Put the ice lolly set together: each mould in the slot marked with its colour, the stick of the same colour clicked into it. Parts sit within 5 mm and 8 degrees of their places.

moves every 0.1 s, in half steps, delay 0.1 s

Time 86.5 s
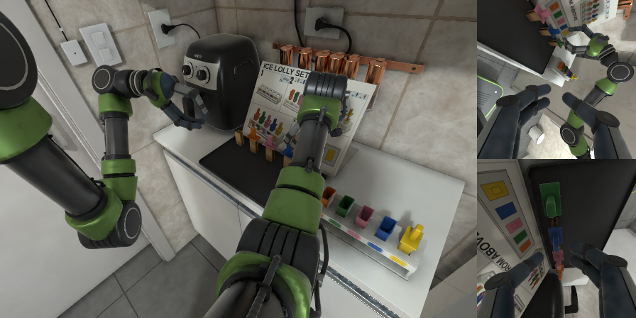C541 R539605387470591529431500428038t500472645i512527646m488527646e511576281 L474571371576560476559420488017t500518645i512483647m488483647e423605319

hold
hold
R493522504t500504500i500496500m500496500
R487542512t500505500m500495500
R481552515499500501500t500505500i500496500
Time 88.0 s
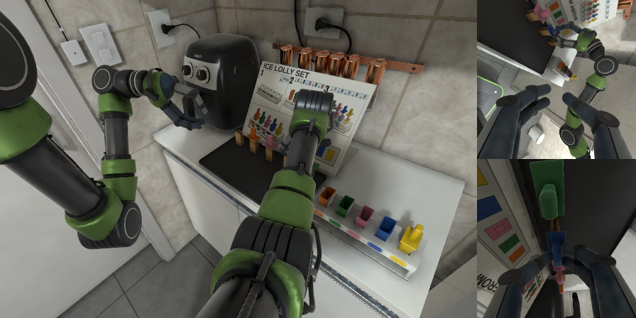C541 R536615391470591529431500428010t500487646i512515646m488513647e509576282 L474571371576560476559420488017t500518645i512483647m488483647e423605319

Rt500509496i500495498m500493497
R499486496t500518491i500490495m500486494
R500466497t500525487i500485493m500481492
R500432497t500522488i500484493
R500400497t500521489m500481492
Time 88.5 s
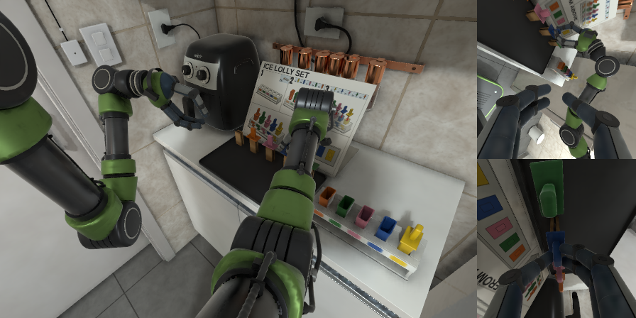C541 R536614391469591529431500428006t500489644i512513646m488512646e509576282 L475571371576560476559420488017t500518645i512483647m488483647e423605319

R508390479496510498500
R521404449490526498500
R538436417483548499500
R554470389482566501500
R567492374483578499500
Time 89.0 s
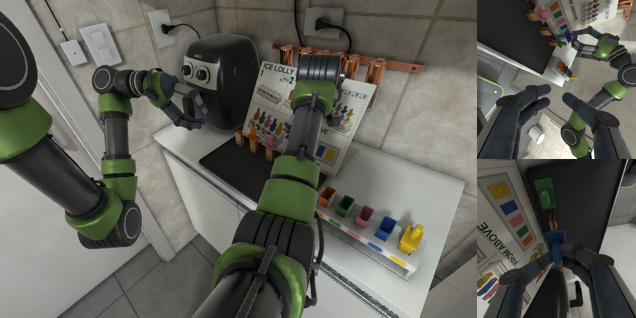C541 R539596385474592529423498437006t500490644i512513646m488512647e510575282 L474571371576560476559420488017t500518645i512483647m488483647e423605319

R574500368487584498500
R580496368490586498500
R581490369496586498500
R581486369499584496500
R581484369502584493500
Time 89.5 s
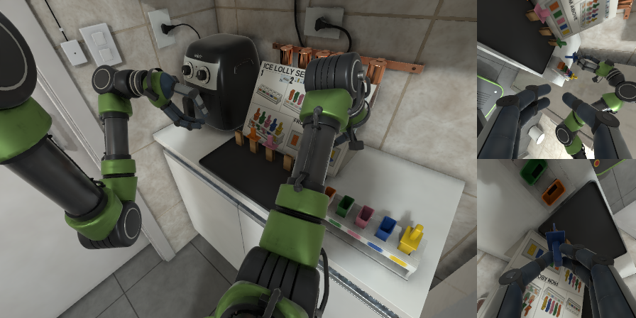C541 R554594359491594532401495489006t500490644i512513646m488512647e509584272 L475571371576560476559420488017t500518645i512483647m488483647e423605319

R580482368505582493500
R579484367506582492500
R573490369508580490500
R566500376506576489500
R550510398506562489500
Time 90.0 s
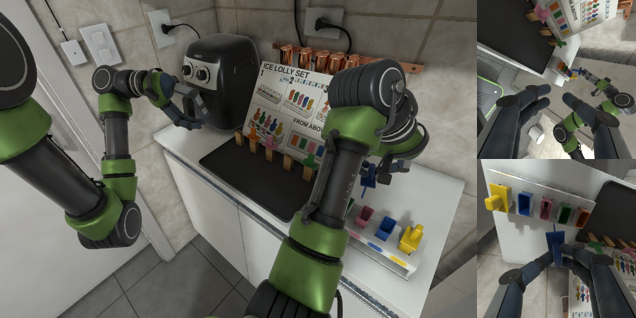C541 R571591333515593534411498545006t500490644i512513646m488512647e511590263 L474571371576560476559420488017t500518645i512483647m488483647e423605319

R532522428505542493500
R518524457502524496500
R507520478
hold
Rt500520490i500484493m500480491
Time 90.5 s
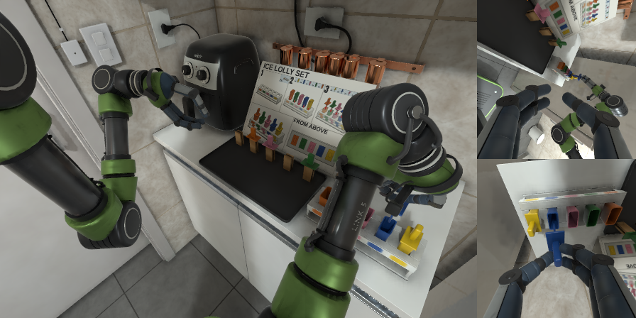C541 R578594319529591530428500569006t500490644i512513646m488512647e510593256 L474571371576560476559420488017t500518645i512483647m488483647e423605319

hold
hold
R503508494503496503500
R506518495508494506500
R507536493508494506500
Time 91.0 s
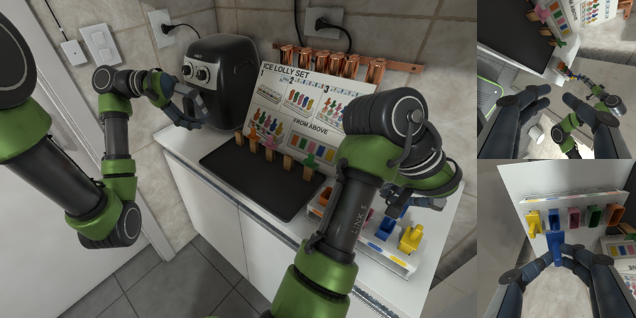C541 R579595319528591531428499569006t500490644i512513646m488512646e509594256 L474571371576560476559420488017t500518645i512483647m488483647e423605319

R503552494
R502564496
R499566496
R497554497
R497540497
